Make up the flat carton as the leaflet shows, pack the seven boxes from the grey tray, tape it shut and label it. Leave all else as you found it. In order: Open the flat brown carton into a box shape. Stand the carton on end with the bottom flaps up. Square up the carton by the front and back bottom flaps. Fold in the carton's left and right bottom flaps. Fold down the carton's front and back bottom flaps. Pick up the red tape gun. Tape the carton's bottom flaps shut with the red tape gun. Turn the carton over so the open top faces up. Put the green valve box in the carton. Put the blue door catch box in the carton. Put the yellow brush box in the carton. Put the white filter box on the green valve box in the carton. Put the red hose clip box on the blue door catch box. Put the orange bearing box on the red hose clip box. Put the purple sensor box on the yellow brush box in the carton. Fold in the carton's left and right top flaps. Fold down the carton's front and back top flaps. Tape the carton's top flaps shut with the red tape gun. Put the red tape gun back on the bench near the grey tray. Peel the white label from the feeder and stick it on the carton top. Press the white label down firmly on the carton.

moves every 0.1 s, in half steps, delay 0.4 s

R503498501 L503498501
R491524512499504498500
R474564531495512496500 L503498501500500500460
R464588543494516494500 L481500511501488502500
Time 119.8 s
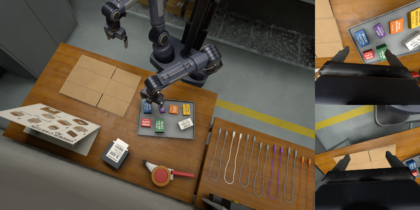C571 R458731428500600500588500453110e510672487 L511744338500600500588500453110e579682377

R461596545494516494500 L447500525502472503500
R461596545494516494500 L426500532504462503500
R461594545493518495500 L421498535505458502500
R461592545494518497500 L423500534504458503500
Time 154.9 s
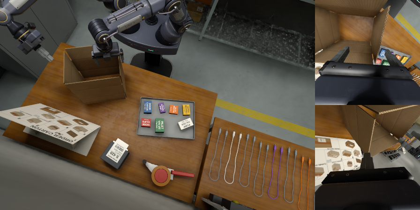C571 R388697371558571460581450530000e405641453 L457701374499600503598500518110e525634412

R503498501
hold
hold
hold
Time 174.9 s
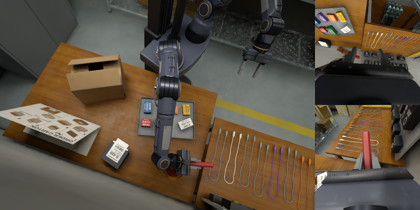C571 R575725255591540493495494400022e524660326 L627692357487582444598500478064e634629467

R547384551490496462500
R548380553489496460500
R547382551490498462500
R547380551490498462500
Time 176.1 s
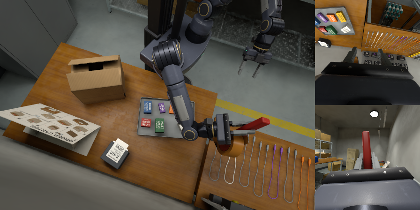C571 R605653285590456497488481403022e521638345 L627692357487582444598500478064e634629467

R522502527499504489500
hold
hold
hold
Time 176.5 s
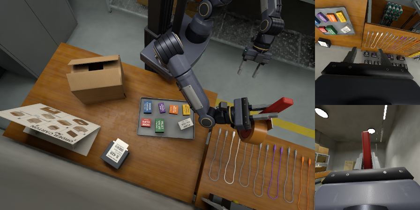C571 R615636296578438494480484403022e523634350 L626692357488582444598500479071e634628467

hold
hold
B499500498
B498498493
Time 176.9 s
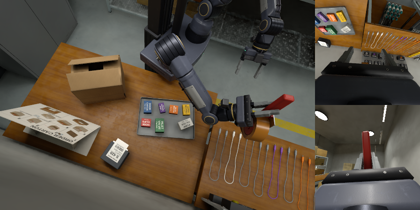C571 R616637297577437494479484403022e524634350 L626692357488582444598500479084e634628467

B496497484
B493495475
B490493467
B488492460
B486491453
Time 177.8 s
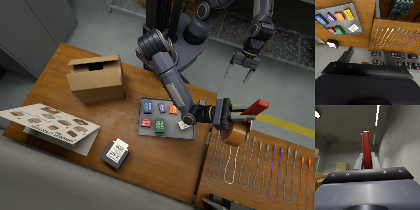C571 R591637291576437484468484407022e508634354 L608692349481582446594500467084e630628459

B478486425
B477485423
B476485421
B475485417
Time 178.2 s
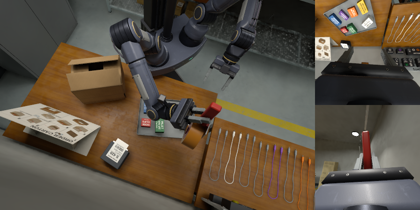C571 R551637287571437470450484415022e483634365 L579692341471582451586500449084e622628446

B476485418
B475485417
B476486421
B477486421
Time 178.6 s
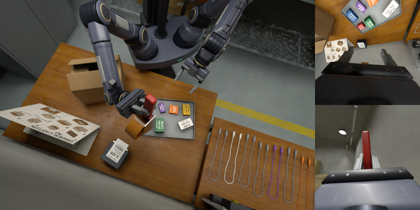C571 R502637294562437454432484429022e454634385 L542692340460582459572500431084e608628431

B479486426
B479486428
B480488435
B482489440
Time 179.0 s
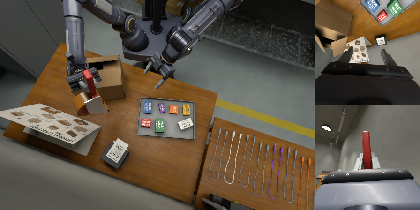C571 R454637314549437440416484448022e430634414 L504692348451582470553500415084e590628420

B484490445
B487491453
B488492459
B490493467
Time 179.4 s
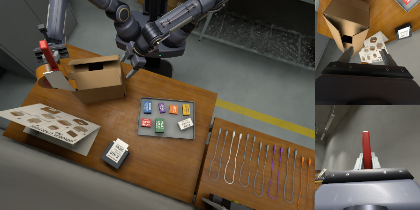C571 R414637343534437430406484469022e412634449 L471692364446582482531500405084e569628414

B493495475
B496497484
B498498492
hold
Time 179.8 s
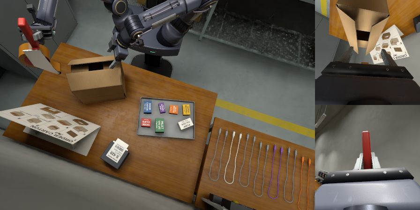C571 R397637360525437427403484480022e408634464 L456692375444582489520500402084e561628412

hold
hold
R496546500 L507542501
R489596497 L511588499
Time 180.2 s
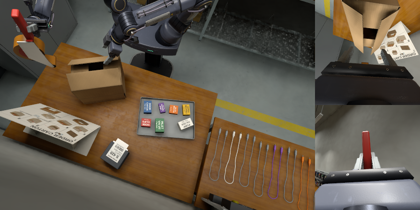C571 R391637366522437426403484484022e407635472 L451692379444582491516500401084e556628412

R483618491 L508606498
R487616493 L506602499
R496614497 L505588502
R507614501 L506576503500498500500
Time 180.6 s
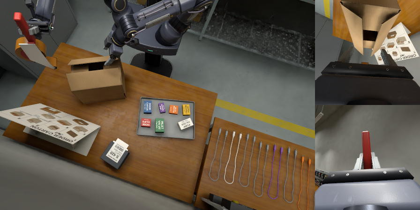C571 R390644366522437426403484484022e405636471 L452698379444582491516500401084e556629412

R524596502498498501500 L504560503500498500500
R535576505 L504548503
R528540505 L505528502
L505514502
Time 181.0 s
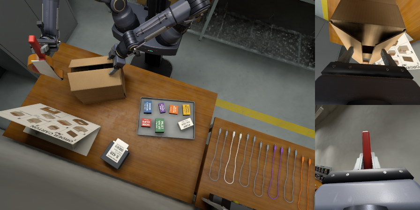C571 R388670365522437426403484484022e393649461 L452719378443582491516500401084e552632405

hold
hold
R528496505
R551496508
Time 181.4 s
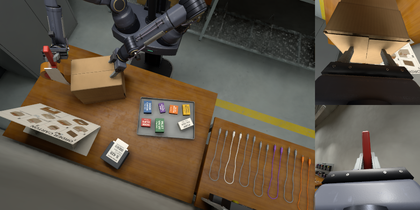C571 R393684366523436426403485483022e388659455 L452725378443581490517500401083e548634403

R541494507
R518494504
R508492502501498493500
R507488501
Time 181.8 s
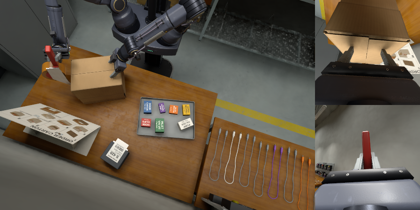C571 R396684366523436426403484484022e388658455 L452726378443581490517500401083e548634403

R507478501
R507470501
R507464501
R507458501
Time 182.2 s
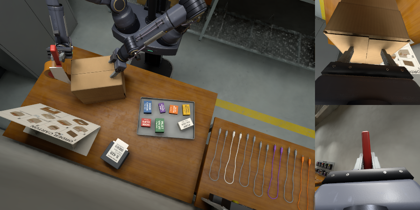C571 R399684367524437426403481485022e389657455 L452726378443581490517500401083e548634403

R510456501500498496500
R514458501
R514460501501498497500
R514462501499498498500
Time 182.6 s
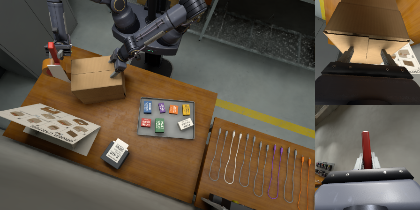C571 R399678367524437426403481485022e391654457 L452726378443581490517500401083e548634403

R517464502499498498500
R523472503499498503500
R538484506498498508500
R555494508497500511500
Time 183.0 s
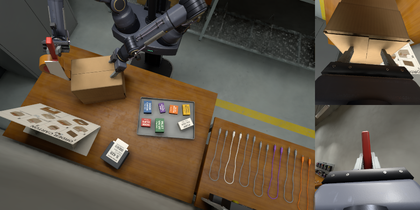C571 R401670367526437426404478485022e395647461 L452725378443581490517500401083e548634403

R570500511498500513500
R579502513499500514500
R581504514497500515500
R583504513496498514500
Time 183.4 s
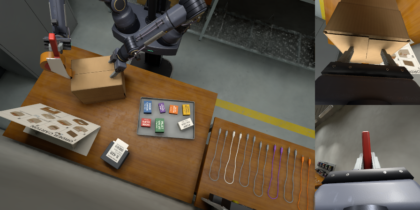C571 R407666368529438427405474484022e397645462 L452726378443581490517500401083e548634403

R585506512498498513500
R581506514498500513500 L505504502
R570506514498500513500 L506486499
R561506511499498510500 L508470489503500501500
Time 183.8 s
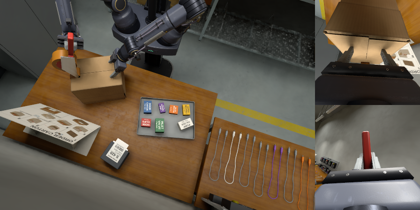C571 R423667371535440428408464485022e400642462 L452726378443581490517500401084e548634403

R556506510498498508500 L509470458511500508500
R555506508498500508500 L517486428520500512500
R552506507499500507500 L521502408525500516500
R552506510499500507500 L522512409523500517500
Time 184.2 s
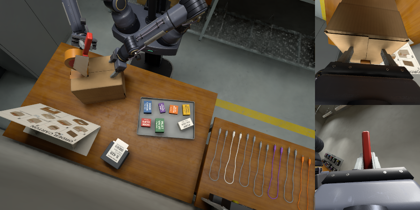C571 R441669373541443429412455485022e403640460 L453723377443581491517501401084e550634403

R553508512498500508500 L519522427519498514500
R553508512498498508500 L514528447513498511500
R553508509499498507500 L506532474506500506500
R557508512499500507500 L502532492
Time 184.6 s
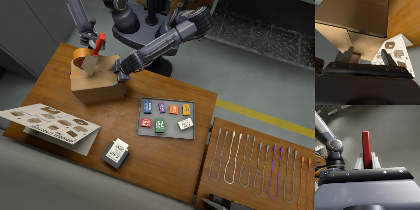C571 R451671375545445430415449486022e405639458 L456722362436577502516516403084e558643392

R564508512498500505500 L501520502
R569508512498500505500
R570510511499500507500
R571510513499498507500
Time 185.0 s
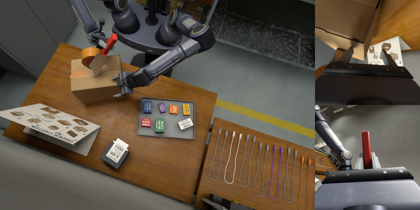C571 R462672377549448431419442486022e406639455 L458728352430571509515526405085e563656382

R574510513500498504500
R570510514500500504500
R569512512500500504500
R563510510500500504500
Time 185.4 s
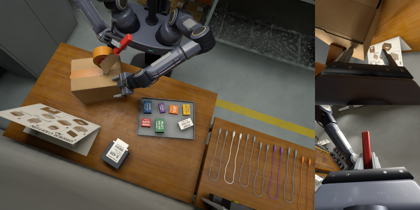C571 R477675379553450431424437488022e409640448 L458728352429570510515528405085e564658381

R556508510499500503500
R550506511500498500500
R544506509500498500500
R539506508500500500500
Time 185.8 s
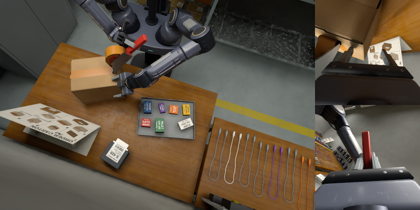C571 R493677382556453432428431488022e415642439 L458728352429570510515528405085e564658381

R528518505
R514528504
R489522501
R477510499
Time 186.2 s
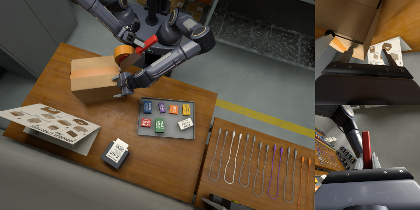C571 R504679384557455432430430488022e422645430 L458728352429570510515528405085e564658381

R481504499
R490506499
R497516499
R497528499
